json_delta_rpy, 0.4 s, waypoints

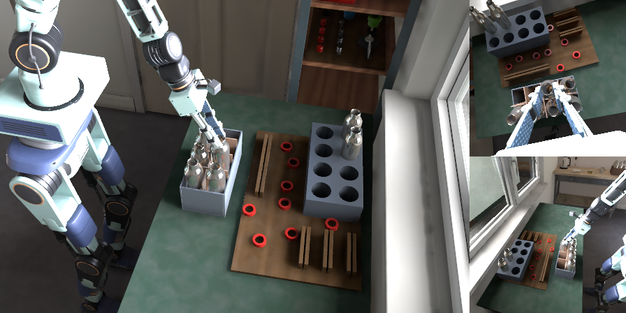R 454 10 225, 42 2 -91, 4 -100 0, 27. Base. Camera 669 -811 1101, -13 65 -75, 98 21 1

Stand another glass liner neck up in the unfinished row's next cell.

{"arm": {"position": {"x": 0.6, "y": 0.3, "z": -36.6}, "rotation": {"roll": 0.0, "pitch": -0.4, "yaw": 0.1}, "grip": 0.15}, "base": {"forward": -0.1, "left": -0.2, "turn_left": 0.0}}
